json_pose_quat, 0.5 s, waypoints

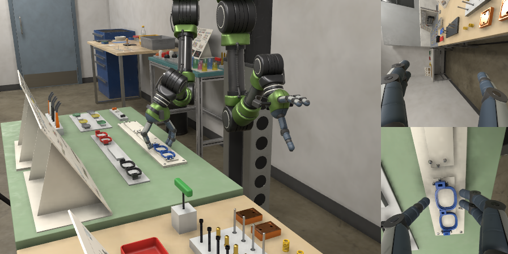R 392 212 920, -1 1 -100, -100 0 1, 57, tips 0 -38 146, 12 36 146, -12 36 147. L 162 691 1086, 17 94 -31, -5 -31 -95, 126, tips 0 75 145, 12 -74 147, -12 -74 147. Base. Camera 887 1573 1429, -40 -87 -30, -91 42 -2
{"right": {"position": [0.392, 0.212, 0.920], "rotation": [0.002, -0.708, 0.706, 0.008], "gripper": 0.057, "thumb": [0.000, -0.038, 0.146], "index": [0.012, 0.036, 0.146], "middle": [-0.012, 0.036, 0.147]}, "left": {"position": [0.162, 0.691, 1.086], "rotation": [0.585, -0.807, 0.071, -0.051], "gripper": 0.126, "thumb": [0.000, 0.075, 0.145], "index": [0.012, -0.074, 0.147], "middle": [-0.012, -0.074, 0.147]}, "base": [0.000, 0.000, 0.000]}

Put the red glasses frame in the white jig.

{"right": {"position": [0.483, 0.056, 0.963], "rotation": [0.001, -0.711, 0.703, 0.006], "gripper": 0.058, "index": [0.012, 0.037, 0.146], "middle": [-0.012, 0.037, 0.147]}, "left": {"position": [0.163, 0.691, 1.086]}}
